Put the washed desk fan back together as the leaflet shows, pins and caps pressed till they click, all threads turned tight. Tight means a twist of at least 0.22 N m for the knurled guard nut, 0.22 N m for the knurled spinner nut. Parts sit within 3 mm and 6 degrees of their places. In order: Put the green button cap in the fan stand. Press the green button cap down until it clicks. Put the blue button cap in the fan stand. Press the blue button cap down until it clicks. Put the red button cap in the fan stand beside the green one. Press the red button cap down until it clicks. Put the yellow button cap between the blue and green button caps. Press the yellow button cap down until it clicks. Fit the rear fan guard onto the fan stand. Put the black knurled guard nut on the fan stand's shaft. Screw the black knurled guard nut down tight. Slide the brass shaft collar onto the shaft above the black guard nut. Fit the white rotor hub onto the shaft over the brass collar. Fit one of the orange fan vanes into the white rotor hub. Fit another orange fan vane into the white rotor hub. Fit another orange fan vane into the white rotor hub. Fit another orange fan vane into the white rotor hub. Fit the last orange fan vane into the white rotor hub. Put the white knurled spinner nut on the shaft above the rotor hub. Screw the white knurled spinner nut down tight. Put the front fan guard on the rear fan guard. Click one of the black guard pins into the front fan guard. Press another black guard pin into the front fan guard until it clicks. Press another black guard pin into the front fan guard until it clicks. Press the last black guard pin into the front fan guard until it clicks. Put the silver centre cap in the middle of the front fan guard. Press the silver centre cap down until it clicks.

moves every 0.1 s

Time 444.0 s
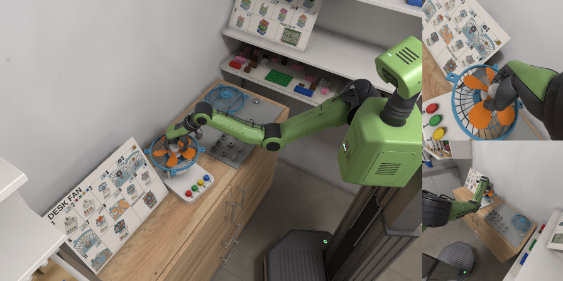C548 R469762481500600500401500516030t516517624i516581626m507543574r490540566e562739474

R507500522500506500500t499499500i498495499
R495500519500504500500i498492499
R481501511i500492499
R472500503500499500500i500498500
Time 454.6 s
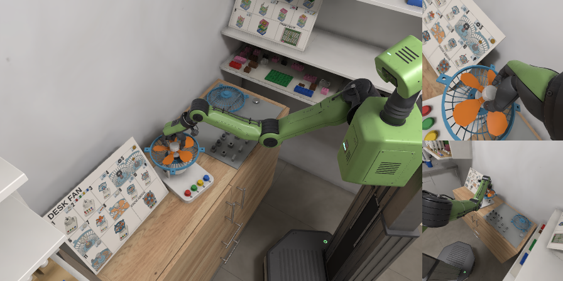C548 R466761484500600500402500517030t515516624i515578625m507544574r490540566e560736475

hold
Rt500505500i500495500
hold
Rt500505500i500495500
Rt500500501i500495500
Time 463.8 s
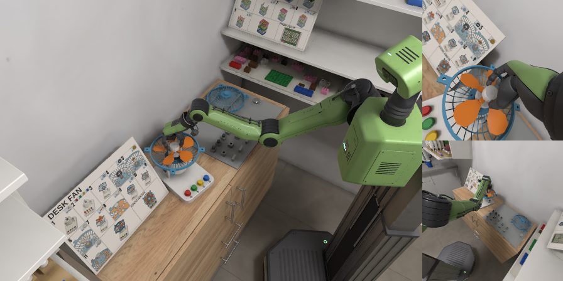C548 R466761484500600500402500518019t501522624i530568625m507544570r490541562e560736476

Rt506495500i492506500
Rt513495500i488505500
Rt513497500i489503500
R500500499t499501500i500500501m500500501
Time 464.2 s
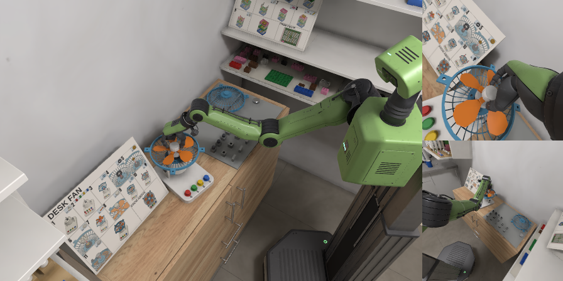C548 R466761484500600500402500517028t512517624i519575625m507544570r490541562e559736475

Rt502501500i496502500m499500504r500499503
Rt502501500r500499504
Rt505506500i495497499
R500500501i498495500m500500501r500500501
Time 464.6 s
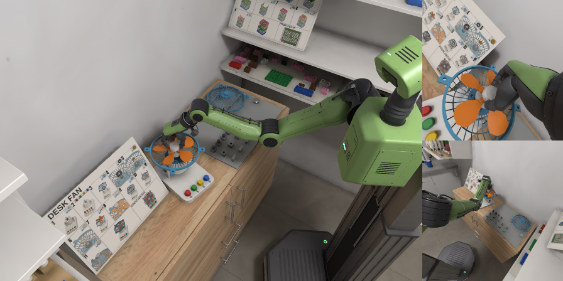C548 R466761484500600500401500517026t514519624i515576625m506544574r490540566e559736475

R500500501i500495500
Rt500499500i500495500
Rt500502500i500498500
Rt502525493i503476493m500500499r500500498
Rt506547479i508456478m500500497r500500497
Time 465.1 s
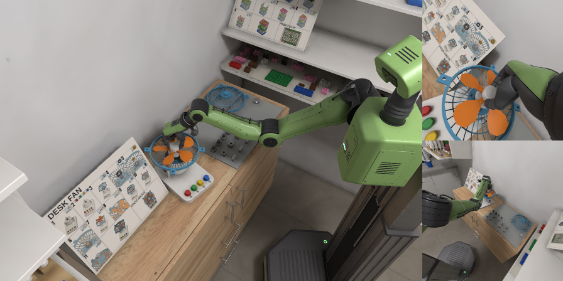C548 R466761484500600500402500517021t515521625i515570626m506544574r490540566e559736475

Rt508559465i511446463r500500497
Rm500500497r500500497
Rt508557464i512446463m500500497r500500497
Rt508555465m500500497r500500497
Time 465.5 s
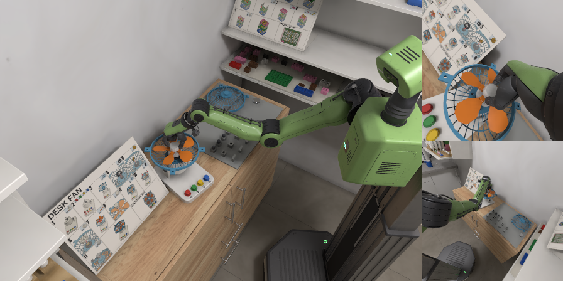C548 R467762484501600500402501517017t516527623i515574624m506544569r490540561e560736475

R497498500i512443465m500500497r500500497
R498498500
Rm500500497r500501497
hold
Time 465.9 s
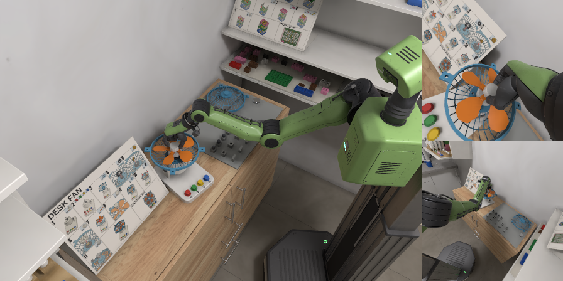C548 R468762484501600500401501517016t515529623i514576624m506544566r490541558e560737475

R498498500t508551467m500500497
Rm500501498r500501499
R498498500
hold
R498498500m500501499r500501499
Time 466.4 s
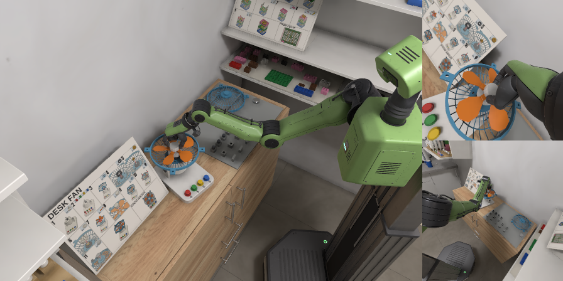C548 R468762483501600500401501517016t515530623i514577623m506545564r490542556e561737475

hold
R499498501
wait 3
R498497500
R499497500
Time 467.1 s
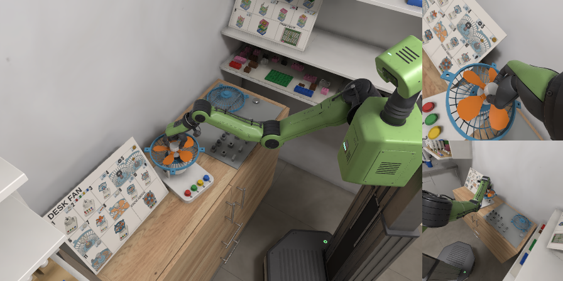C548 R469762483501600500401501517015t515532622i514579623m506545563r490543555e561738475

hold
hold
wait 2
R499498500
hold
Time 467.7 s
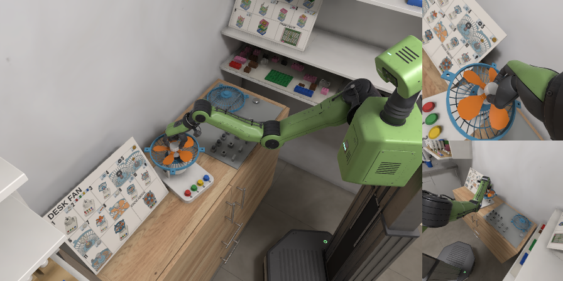C548 R469762483501600500401501517015t515533622i514580623m506545563r490543555e561738475

hold
hold
hold
R498497499501498501500
hold
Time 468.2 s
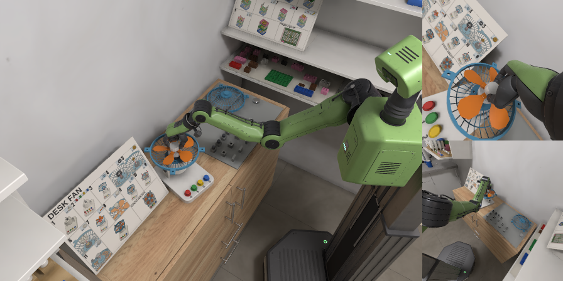C548 R469762483501600500401501516014t515534622i514580623m506545563r490543555e561738475

hold
Rt508545469
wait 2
Rt503526488i506462490
Rt500501500i500500501
Rt500499500i500502500
Rt501499499i500504499
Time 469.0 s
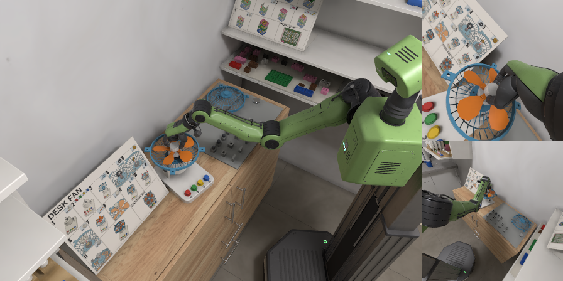C548 R469762483500600501401500516019t515530623i513581624m506545563r490543555e561738475

Rt501499499i500504499
Rt500490500i500508500m500499503r500499503
Rt500480502i501506502m500499506r500499505
Rt500483502i501501502r500499505
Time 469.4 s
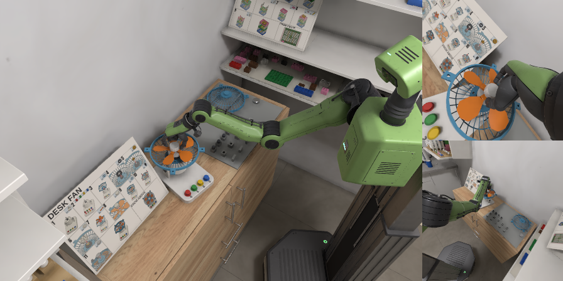C548 R468761483500600501401500515027t515524622i513588623m506545564r490542557e561738475

Rt500491501i501496501m500500506r500499506
Ri501493500m500500505r500499505
Ri501495500m500499505r500499504
hold
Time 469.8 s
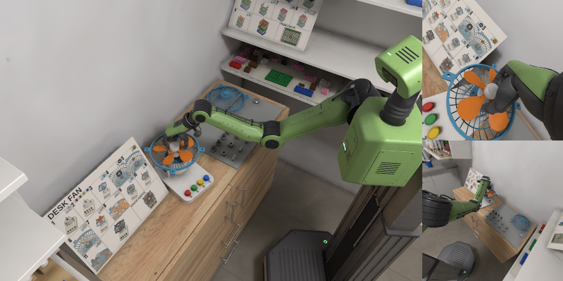C548 R469761483500600501401500515037t515511624i515583625m506544573r490541565e561738475

Rr500500501
Rr500500501
hold
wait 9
R501499502499503500500
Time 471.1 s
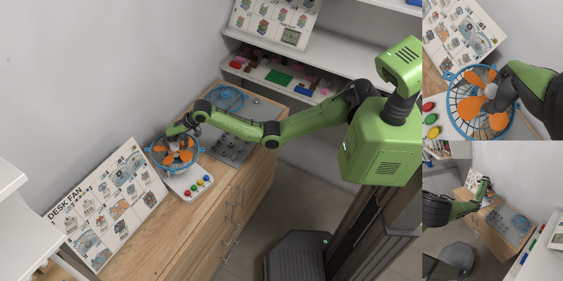C548 R469761483500600501401500516036t515512624i515582625m506543574r490540566e561738475

R501499503498504500500
hold
hold
hold
Rt500505500i500495500
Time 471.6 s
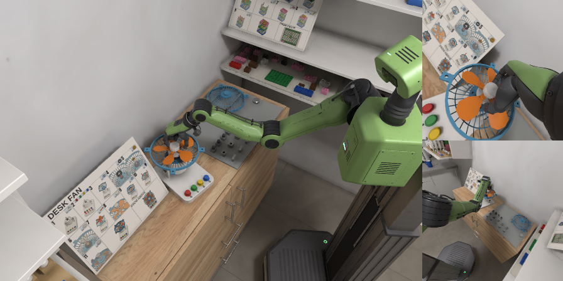C548 R469761484500600499402500519036t515512624i515582625m506543574r490540566e561738475

R500500500
Ri500500501
Rt500504500i500501500
hold
Rt500503501
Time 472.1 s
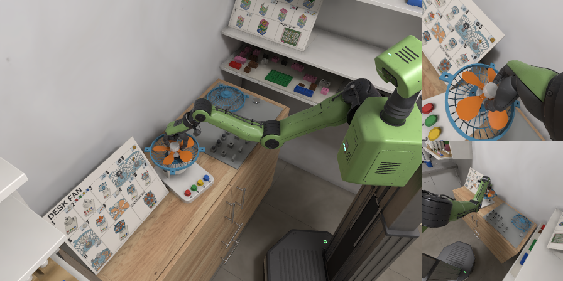C548 R469761484500600499402500519029t515518624i515582625m506543574r490540566e561738475

Rt500503500
Rt500503500
Rt500504500
hold
Rt500503500
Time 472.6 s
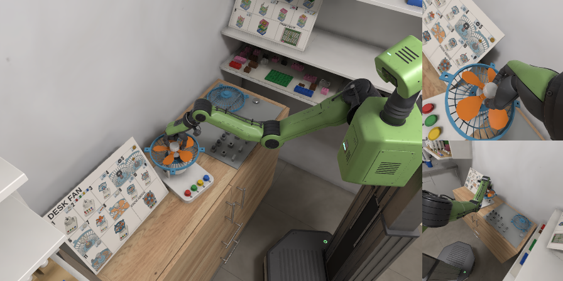C548 R469761484500600499402500519025t515523624i515582625m506543574r490540566e561738475

Rt500503500
Rt500503500
Rt500503500
Rt500503500
Rt500503500
Rt500503500
Rt500503500
Rt500503500
Rt500509497i501489499
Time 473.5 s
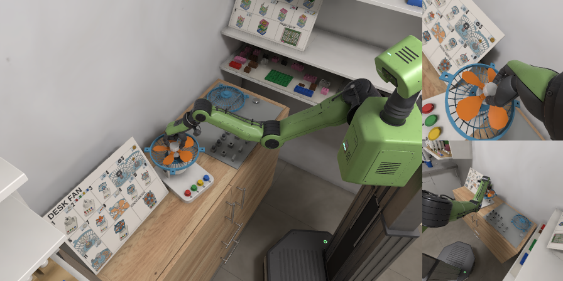C548 R469761484500600499402500519019t516529625i515582625m506543574r490540566e561738475

Rt503532486i504465491m500500498r500500498
Rt507549470i507447477m500500497r500500497
Rt509552463i509443470m500500497
Rt509553462i509443469m500500497r500500497
Rt508551463m500500497r500500497
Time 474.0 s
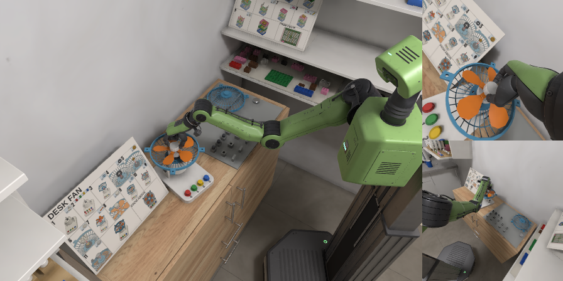C548 R469762484500600499402500519013t516534623i515581624m506543571r490540563e562738475

Ri509440471m500500497
R497498500t508548465m500500497r500500497
R498498500
Ri509439472m500500497r500501497
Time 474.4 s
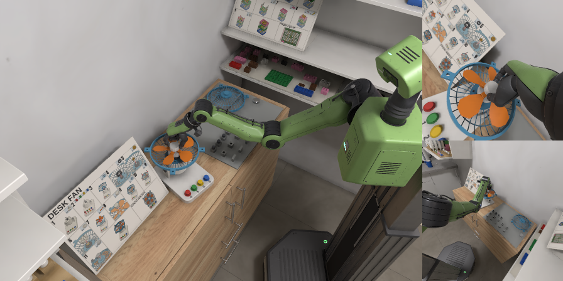C548 R470762484500600499402501519012t516536622i515583623m506543567r490540560e562739475

R498498500
R498498500
R499498500m500501498r500501498
hold
